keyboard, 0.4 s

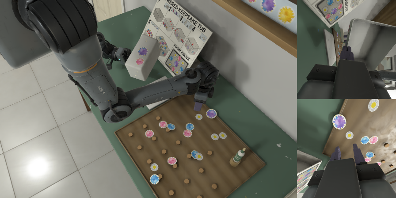R 209 836 585, 1 100 3, -24 3 -97, 42. L -54 826 834, 87 -5 -49, -18 -96 -23, 2. Base. Camera 923, -1 81 59, 100 1 0

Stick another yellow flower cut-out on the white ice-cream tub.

R> d11 f28 s16 k1 q1 j1 L> x1
